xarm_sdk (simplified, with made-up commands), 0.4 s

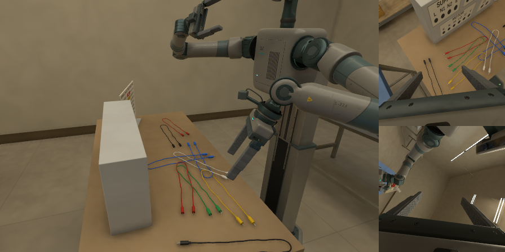R 399 29 720, -36 90 24, -33 -36 87, 128. L 512 394 277, 38 -22 -90, -48 -87 0, 128. Base. Camera 826 902 646, -30 -87 -40, -95 32 1
right.set_servo_cartesian([399.5, 28.9, 720.1, 74.7, 25.2, -164.9])
right.set_gripper_position(850)
left.set_servo_cartesian([511.7, 394.2, 276.9, 179.7, -26.2, -28.9])
left.set_gripper_position(850)
base.move(0.0, 0.0, 0.0)

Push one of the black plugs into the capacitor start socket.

right.set_servo_cartesian([560.9, -57.8, 669.0, 72.2, -26.8, -191.2])
left.set_servo_cartesian([511.5, 393.9, 276.8, 179.7, -26.1, -28.9])
base.move(0.0, 0.2, 0.0)
